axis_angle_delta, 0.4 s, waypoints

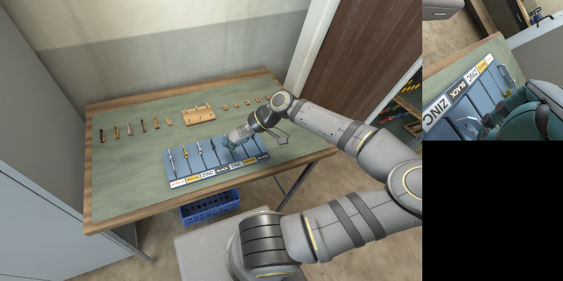R 367 -62 72, 24 7 -97, -1 100 7, 0, tips 12 33 105, 19 41 105, 5 44 105. Base. Camera 10 134 623, 58 -20 -79, -32 -95 0

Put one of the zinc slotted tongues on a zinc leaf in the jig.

position: 0.1 0.1 -0.6; rotation: 0.08 0.03 -1.00 10.5; thumb: 0.3 1.3 -0.5; index: -0.1 -0.2 -0.1; middle: -0.1 -0.5 -0.2
base: 0.0 0.0 0.0
